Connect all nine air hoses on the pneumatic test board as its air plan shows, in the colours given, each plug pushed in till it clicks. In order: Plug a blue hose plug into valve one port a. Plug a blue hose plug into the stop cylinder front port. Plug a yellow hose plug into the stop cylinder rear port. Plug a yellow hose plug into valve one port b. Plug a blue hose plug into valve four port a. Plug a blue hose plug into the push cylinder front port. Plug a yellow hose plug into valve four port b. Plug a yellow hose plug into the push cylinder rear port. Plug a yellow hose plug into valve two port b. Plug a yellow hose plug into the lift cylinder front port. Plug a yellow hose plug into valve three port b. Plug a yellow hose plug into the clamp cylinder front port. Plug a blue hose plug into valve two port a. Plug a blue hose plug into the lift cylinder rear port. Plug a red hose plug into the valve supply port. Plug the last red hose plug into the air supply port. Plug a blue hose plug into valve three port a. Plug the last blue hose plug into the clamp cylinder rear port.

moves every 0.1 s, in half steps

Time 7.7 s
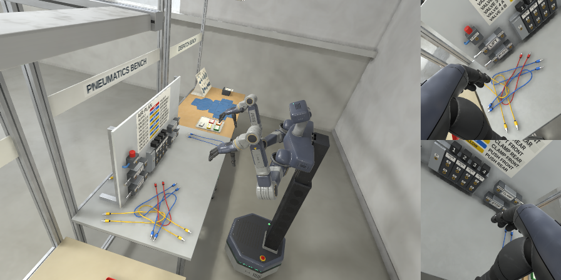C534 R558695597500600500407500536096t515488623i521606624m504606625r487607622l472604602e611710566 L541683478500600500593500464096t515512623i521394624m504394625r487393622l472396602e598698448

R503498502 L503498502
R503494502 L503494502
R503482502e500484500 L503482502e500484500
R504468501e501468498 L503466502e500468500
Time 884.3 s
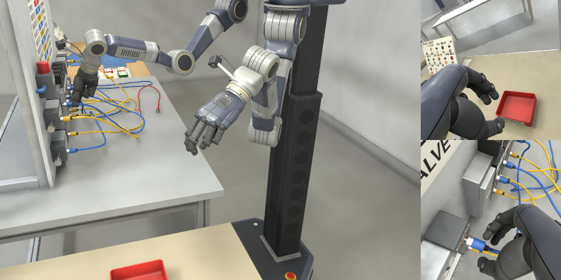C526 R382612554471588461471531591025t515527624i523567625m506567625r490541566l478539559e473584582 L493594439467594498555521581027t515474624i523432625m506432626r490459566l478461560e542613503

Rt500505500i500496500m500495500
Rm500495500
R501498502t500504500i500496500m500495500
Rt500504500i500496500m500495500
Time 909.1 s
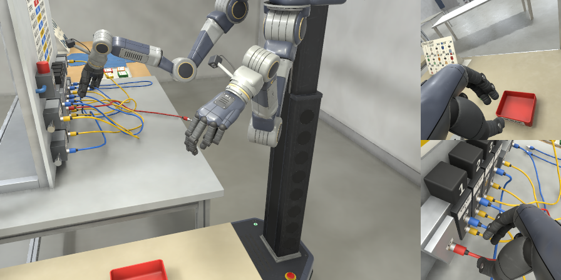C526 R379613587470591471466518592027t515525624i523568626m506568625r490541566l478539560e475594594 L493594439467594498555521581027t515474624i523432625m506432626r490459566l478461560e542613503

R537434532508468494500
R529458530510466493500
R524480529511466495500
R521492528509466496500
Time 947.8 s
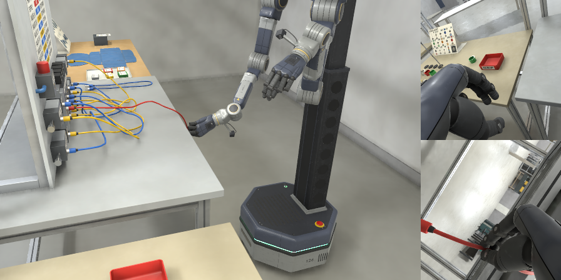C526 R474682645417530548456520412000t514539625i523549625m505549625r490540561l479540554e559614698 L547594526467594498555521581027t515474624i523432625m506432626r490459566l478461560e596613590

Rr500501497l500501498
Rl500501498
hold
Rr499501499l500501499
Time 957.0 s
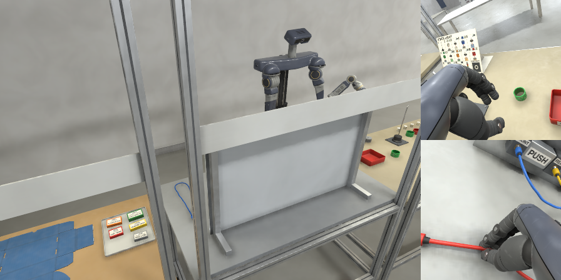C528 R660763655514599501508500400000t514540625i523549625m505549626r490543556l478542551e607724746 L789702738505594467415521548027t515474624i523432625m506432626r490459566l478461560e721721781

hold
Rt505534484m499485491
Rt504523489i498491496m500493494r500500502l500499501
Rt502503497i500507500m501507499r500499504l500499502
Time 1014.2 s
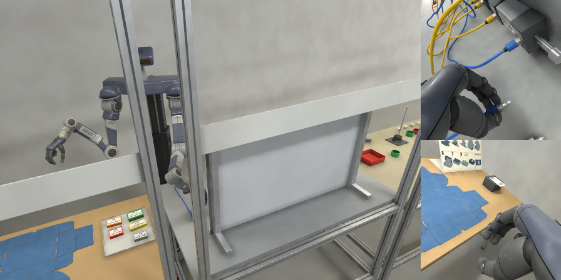C528 R271702585507594468436479426027t515525624i524568625m506568625r490540566l479539559e326720639 L474750536507599490407503464009t515466624i523442625m507441625r490457556l478458551e443707611

L521436512498500501500e516498498
L526416514
L529410515497500499500
L533410516
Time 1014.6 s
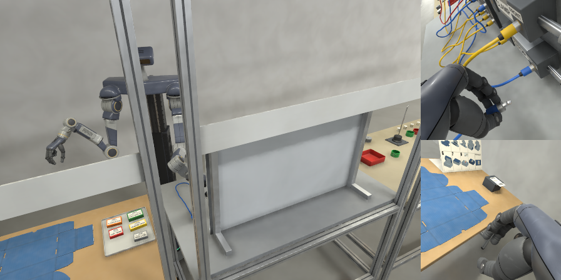C528 R271702585507594468436479426027t515525624i524568625m506568625r490540566l479539559e326720639 L480732539507599487407502464009t515466624i523442625m507441625r489457556l478458551e446707610

L539414520497498499500
L549422525496498499500
L562436531495500498500
L575456537495500498500
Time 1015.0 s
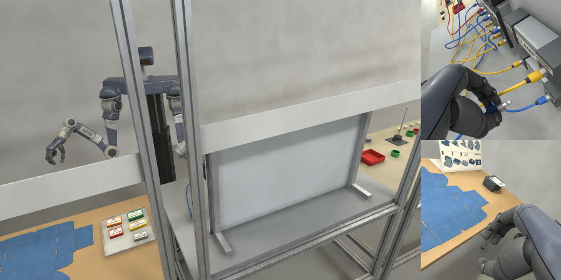C528 R271702585507594468436479426027t515525624i524568625m506568625r490540566l479539559e326720639 L492717544508598484407502463009t515466624i523442625m507441625r489457556l478458551e451706610

L582474541495500498500
L587488541495500498500
L587496541495500498500
L587500543493498498500
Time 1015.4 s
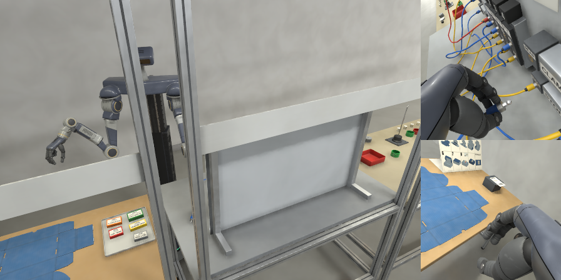C528 R271702585507594468436479426027t515525624i524568625m506568625r490540566l479539559e326720639 L511714553509598480407501463009t515466624i523442625m507441625r489457556l478458551e457708614

L587500543493498498500
L587498543495500498500
L587498543495500498500e533502520
L587500543493498498500e535500520
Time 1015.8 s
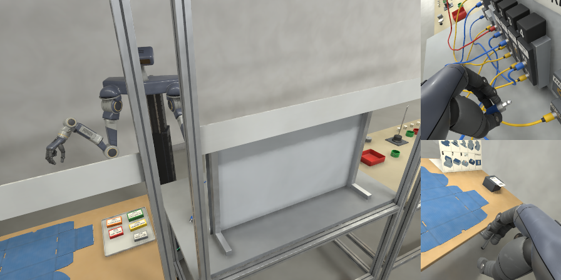C528 R271702585507594468436479426027t515525624i524568625m506568625r490540566l479539559e326720639 L530714562510597476407501463009t515466624i523442625m507442625r489457556l478458551e464709619

L585500542493498498500
L585502542495500498500
L585506542494500496500
L583516543492500496500
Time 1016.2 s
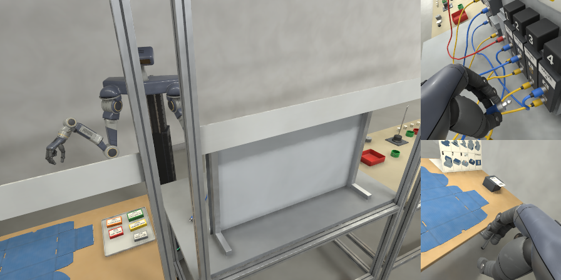C528 R271702585507594468436479426027t515525624i524568625m506568625r490540566l479539559e326720639 L550716570512595472407500462009t515466624i523442625m507442625r489457556l478458551e470708622

L580528540492500496500m499513494
L571546534495498498500
L563560522495498498500
L554562496495500498500
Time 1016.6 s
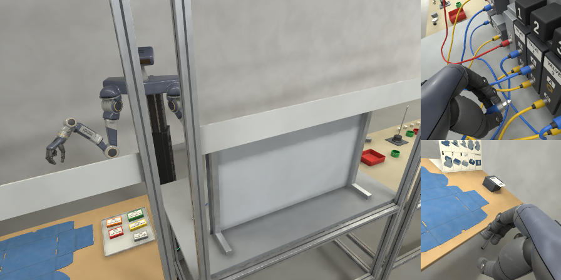C528 R271702585506594468436479426027t515525624i524568625m506568625r490540566l479539559e326720639 L565727576513594468408500462009t515466624i523442625m507442625r489457556l478458551e474708626

L546556469495500498500
L533538456
L518520460497498497500
L506506475
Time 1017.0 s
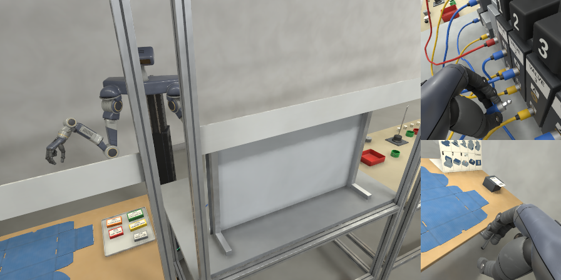C528 R271702585506594468436479426027t515525624i524568625m506568625r490540566l479539559e326720639 L572734567514593466408500461009t515466624i523442625m507442625r489457556l478458551e478704623

hold
hold
hold
hold
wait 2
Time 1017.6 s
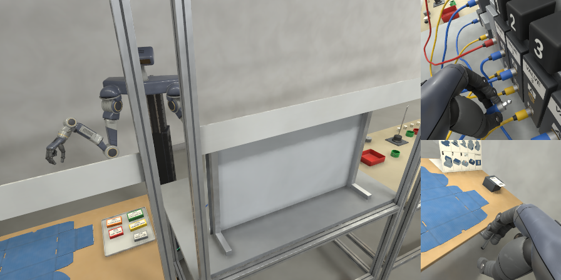C528 R271702585506594468436479426027t515525624i524568625m506568625r490540566l479539559e326720639 L572735567515593465408500461009t515466624i523442625m507442625r489457556l478458551e478704622

L498498501
hold
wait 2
L501496485t502476491
L503494467
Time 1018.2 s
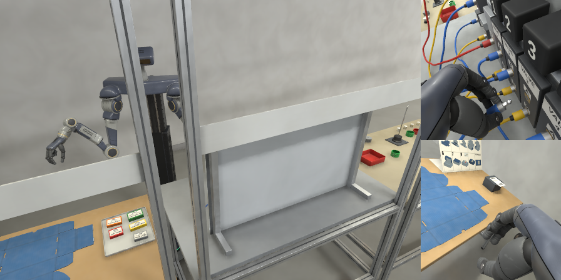C528 R271702585506594468436479426027t515525624i524568625m506568625r490540566l479539559e326720639 L572734564515593465408500461009t515466624i523442625m507442625r489457556l478458551e479703621

L505494466
L505496479
L504496488
L504496492
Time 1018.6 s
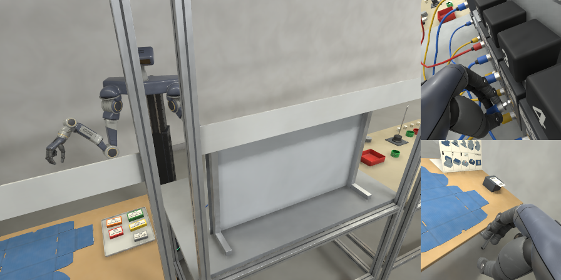C528 R271702585506594468436479426027t515525624i524568625m506568625r490540566l479539559e326720639 L573734559515593466408500461009t515466624i523442625m507442625r489457556l478458551e481698618

L502496495
hold
hold
hold
L500494500
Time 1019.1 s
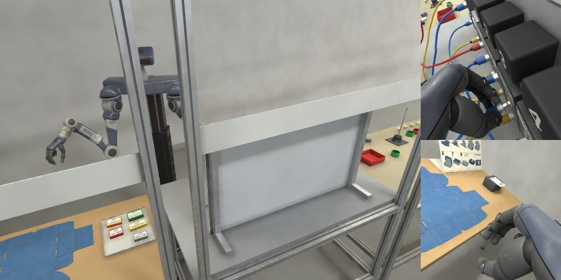C528 R271702585506594468436479426027t515525624i524568625m506568625r490540566l479539559e326720639 L574734559514593466408500461009t514467624i523442625m507442625r489457556l478458551e482697617

L500490500
L500488500t504475490
L499486498
L499484498
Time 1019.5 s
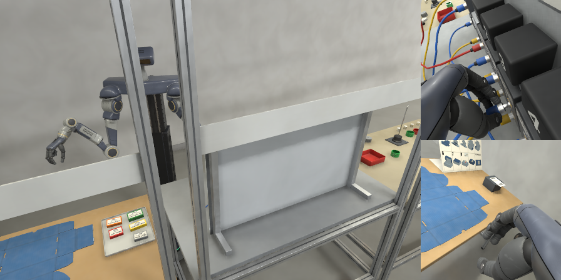C528 R271702585506594468436479426027t515525624i524568625m506568625r490540566l479539559e326720639 L574733559514593466408500461009t514467624i523442625m507442625r489457556l478458551e482697617

L501484496
L502488489
L503490484
L502494489i499509496m498513493
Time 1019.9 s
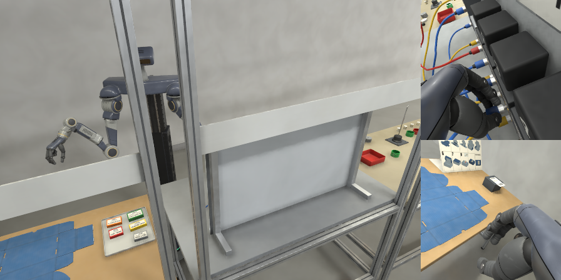C528 R271702585506594468436479426027t515525624i524568625m506568625r490540566l479539559e326720639 L574732557514593466408500461008t514466624i523444625m507442625r489457556l478458551e483695616

hold
hold
hold
L500496500t505481493i499506498m501509495
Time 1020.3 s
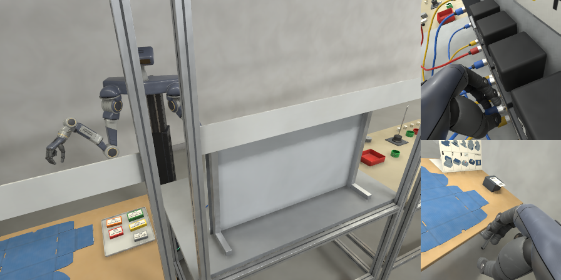C528 R271702585507594468436479426027t515525624i524568625m506568625r490540566l479539559e326720639 L574732557514593466408500461007t513466624i524445624m504442625r489457556l478458551e483695616

L498498505t502493498i500502499m501503498
L496502512t500501500i500499500m500499500
L493506517498500501500t499502500i500498500m499498500
L491508522498500501500t499503500i500497500m499497500
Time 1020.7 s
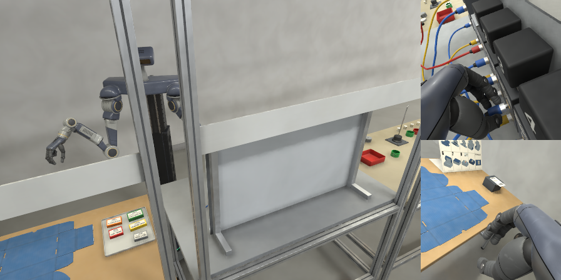C528 R271702584506594468436479426027t515525624i524568625m506568625r490540566l479539559e326720639 L574732558515592465408500461012t514469625i524442625m504440625r489457556l478458551e482697617

L488506521497500499500t499504500i500496500m499496500
L492504513t500506499i500493500m501494500r500501502l501502503
Lt501504500i499492501r500502506l500501503
Lt502502500i500495501r500501504l500501504
